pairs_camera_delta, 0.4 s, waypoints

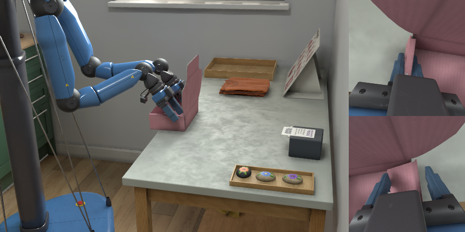R 12 -6 1932, 61 78 13, -26 36 -90, 72. L 70 -44 2137, 60 79 12, -29 36 -89, 13. Base. Camera 1530, -3 -93 -37

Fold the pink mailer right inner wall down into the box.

R: position x=+0 y=+12 z=+4 rotation rx=+0.1 ry=+0.6 rz=+0.2 grip=-36 | L: position x=+0 y=+0 z=+0 rotation rx=-0.2 ry=+0.9 rz=-0.3 grip=-7 | base forward=+0 left=+0 turn_left=+0.0
